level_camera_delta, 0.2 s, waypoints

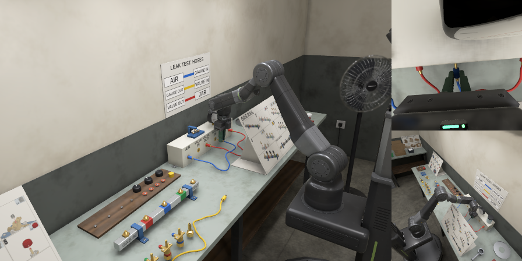R 113 687 1531, -7 100 5, 59 0 81, 13. Base. Camera 742, -2 38 93, 100 5 0

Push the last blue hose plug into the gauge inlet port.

R498499502500500500487 B500500500
